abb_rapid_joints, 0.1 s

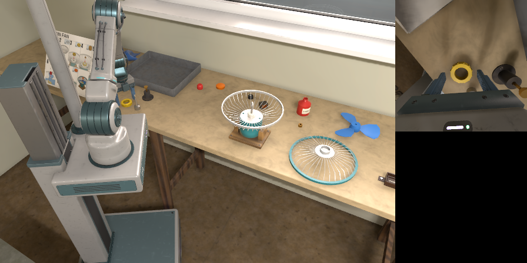R joints -83 48 13 105 -19 29 -14, 32 499 798, -1 -1 -100, 84 54 -1, 75. Torso joints 536. Base. Camera 369 -856 1753, 1 75 -66, 100 -5 -5
MoveAbsJ [-83.3,48.4,12.7,105.0,-18.7,29.1,-14.3], vmax, fine, tool0;
g_MoveTo 75.5;
Set_torso [535.9];
Set_base [0.0,0.0,0.0];

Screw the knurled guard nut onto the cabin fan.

MoveAbsJ [-83.4,49.0,12.5,104.8,-18.9,28.6,-14.2], vmax, fine, tool0;
